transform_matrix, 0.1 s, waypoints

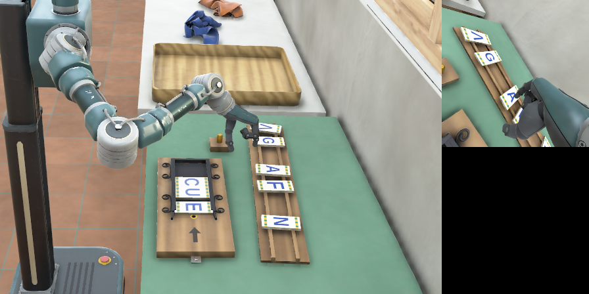R 563 -217 104, 11 -16 -98, 94 34 5, 39, tips 15 9 124, 15 84 126, 6 43 74, -10 41 66, -21 39 59. Base. Camera 312 -1788 1029, 10 86 -51, 99 -8 6
matrix: -0.321 0.941 0.108 0.563 0.928 0.336 -0.163 -0.217 -0.190 0.047 -0.981 0.104; gripper: 0.039; thumb: 0.015 0.009 0.124; index: 0.015 0.084 0.126; middle: 0.006 0.043 0.074; ring: -0.010 0.041 0.066; little: -0.021 0.039 0.059
base: 0.000 0.000 0.000

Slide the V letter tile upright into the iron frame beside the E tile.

matrix: 0.025 0.999 0.044 0.587 0.995 -0.020 -0.102 -0.167 -0.101 0.047 -0.994 0.105; gripper: 0.040
base: 0.000 0.000 0.001
